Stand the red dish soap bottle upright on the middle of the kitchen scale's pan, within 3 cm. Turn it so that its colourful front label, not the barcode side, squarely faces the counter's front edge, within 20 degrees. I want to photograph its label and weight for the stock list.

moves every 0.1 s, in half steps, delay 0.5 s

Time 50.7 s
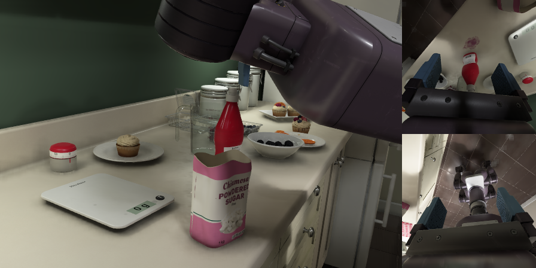C514 R632513478500600500598500519094e716481498 L535523438501600500402501482094e501494360

hold
L497500508496498500500
L491502524490496498500
L480502548480490496500
L469502571471484493500
L463502589466482493500
L461504599465482491500e520456623
L461502599465482490500e532450624
L461498594466482489500e543450623
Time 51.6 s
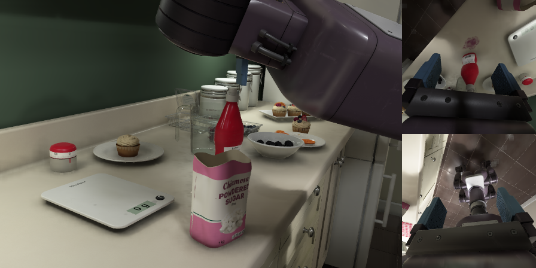C514 R632513477500600500598500519094e716481498 L533524441502600495402501480094e501492363

L469498578472484491500e544462607
L478500554479488492500e539472581
L486500528489494496500
L496498511
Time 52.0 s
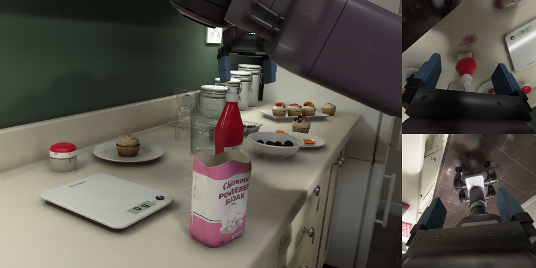C514 R632513478500600500598500519094e715481498 L525524460511595471405501467094e502484386

L501500502500500500500
hold
hold
L498504496
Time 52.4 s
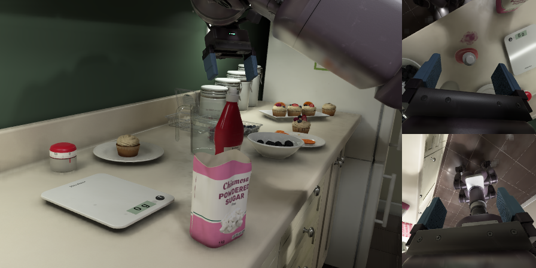C514 R632513478500600500598500519094e715481498 L520524473520587456409500458094e511476408

L501512493
L503526488
L506536484500500500479
L506544480
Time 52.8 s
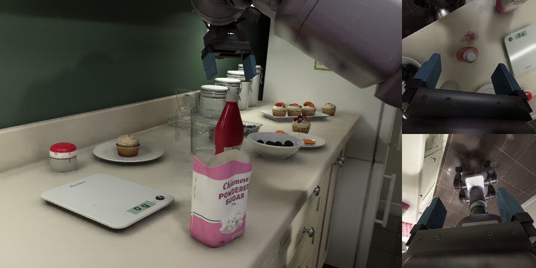C514 R632513478500600500598500519094e716481498 L519524475521587455410500457094e512475410

L505546478500500500460
L505538482500500500466
L506526489
L504516494
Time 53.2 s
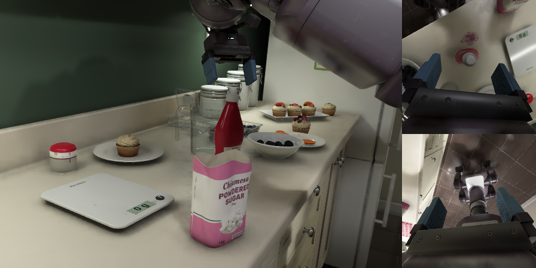C514 R632513478500600500598500519094e716481498 L520528473521587455409500458094e511475409

hold
hold
L500500500500500500471
hold
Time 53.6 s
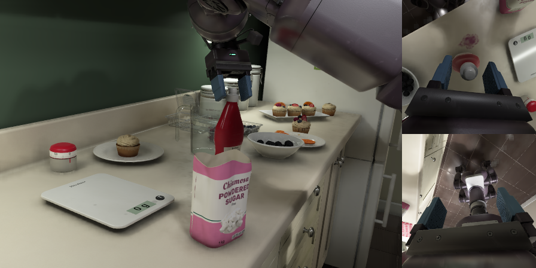C514 R632513478500600500598500519094e716481498 L521536469521587455409500458053e509477406

hold
hold
hold
L500500500500500500493
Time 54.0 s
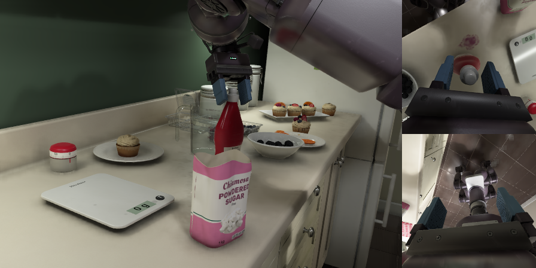C514 R632513478500600500598500519094e716481498 L521537469521587455409500457046e509478406

L500500500500500500504
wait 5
L500492500
L499482498
L497468497500506500500
L490458493500512500500
L479452488500524500500
L465452481500538500500
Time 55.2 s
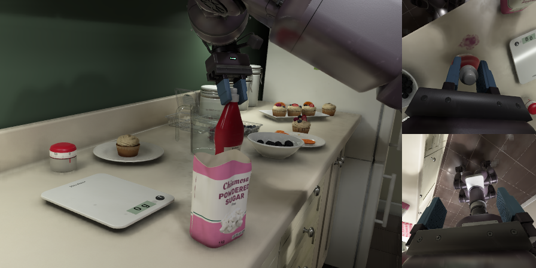C514 R632513478500600500598500519094e716481498 L521538469521587455409500457030e509478406

L450462472500554500500
L438474464500566500500
L429486460500576500500
L426494459500582500500
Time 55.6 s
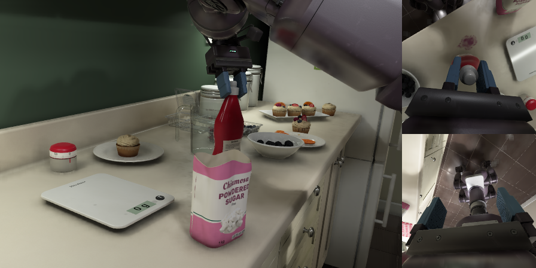C514 R632513478500600500598500519094e716481498 L520532468519586454408500461030e509477404

L425496459498584501500
L425496459497586499500
L425498461497586499500
L425498461500586500500
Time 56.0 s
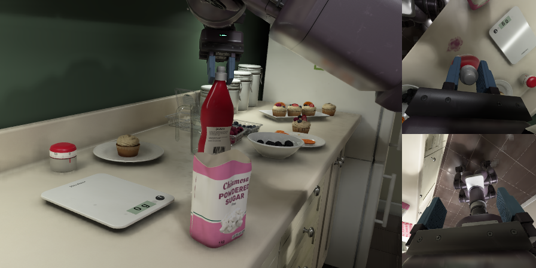C514 R632513478500600500598500519094e716481498 L510525462501587450400500497030e507477399

L428498462500586500500e482566412
L431496463498586501500e489568408
L431496463498586501500e496568409
L432496465498586501500
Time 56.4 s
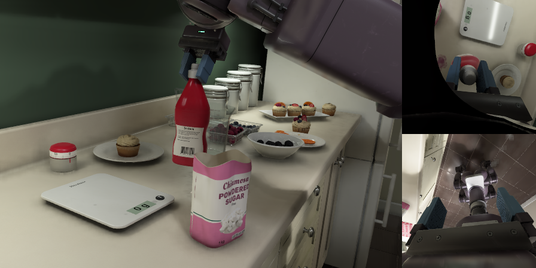C514 R632513478500600500598500519094e716481498 L495524454473587458416500555030e503483387

L433500464500586500500
L435502463500586500500
L439506468498582501500
L447510471498574501500
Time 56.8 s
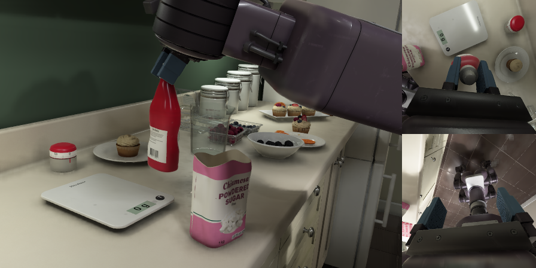C514 R632513478500600500598500519094e716482498 L479525446454587483465500594030e499496368

L457512473500560500500e514532463
L466512478500548500500
L478508486498532501500
L488504492498520501500
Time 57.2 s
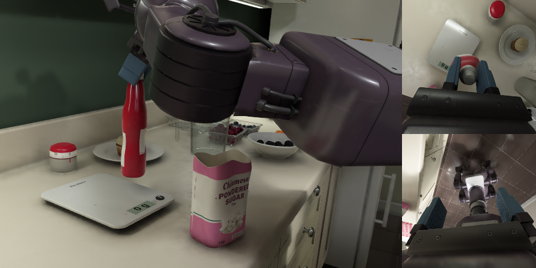C514 R632513477500600500598500519094e716481498 L465525438452587514527499596030e500511351

L496502495
hold
hold
L502496499
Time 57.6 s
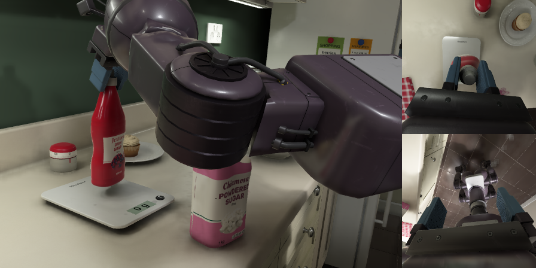C514 R632513477500600500598500519094e715482498 L455528433463587534566499575030e503519343

hold
hold
L500504500
L500510500
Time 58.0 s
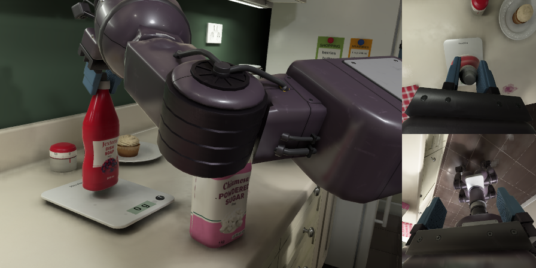C514 R632513478500600500598500519094e715482498 L453529432466587536573500569030e503520342

L502512499503502501500
L502510499
L502510499500500500500
L502506499
L502502499
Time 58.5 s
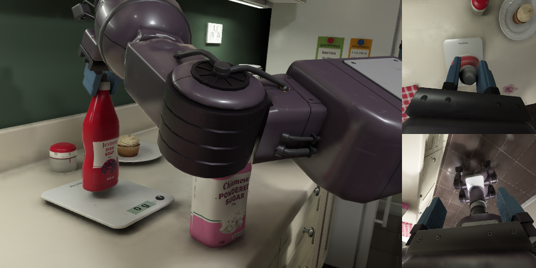C514 R632513478500600500598500519094e715482498 L453530432466587536573500569030e504520342

hold
hold
L500500500
L500502500
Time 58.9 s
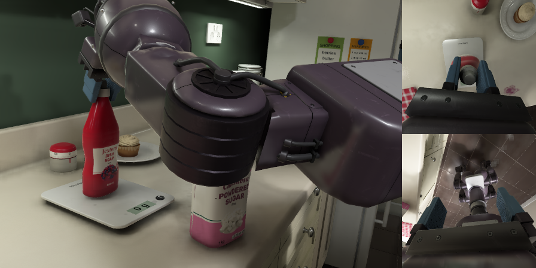C514 R632513478500600500598500519094e715482498 L453533432466586537573500568030e504522341

hold
hold
hold
L500506500500500500517
hold
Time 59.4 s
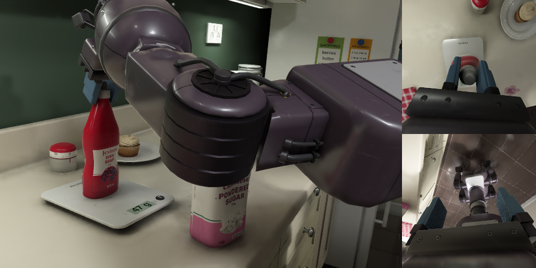C514 R632513478500600500598500519094e715482498 L453534432466586537573500568030e504522341

hold
hold
hold
hold
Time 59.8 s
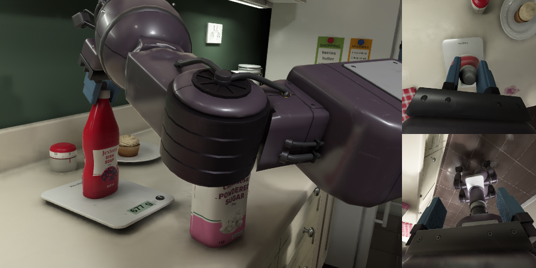C514 R632513478500600500598500519094e715482498 L453534432466586537573500568030e504522341

L503492497500500500540
L506482493500500500540
L515464484500500500533
L524444476
